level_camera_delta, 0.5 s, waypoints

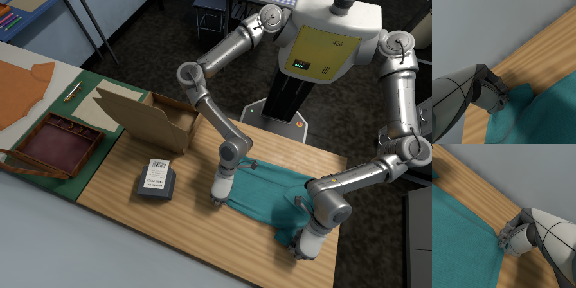R 36 796 145, -1 100 -3, -37 -3 -93, 0, tips 19 51 131, 25 62 136, 6 58 134, -11 56 131. L 291 797 -23, -1 100 -3, 37 3 93, 0, tips 19 -52 130, 26 -63 136, 6 -58 133, -11 -56 131. Base. Camera 812, 1 90 43, 100 -1 0

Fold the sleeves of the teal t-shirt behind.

R500502500501500500500t504534478i494472486m500489495r500498500 L499501502502500499500t504468480i494529486m500512494r500502500 B500500500
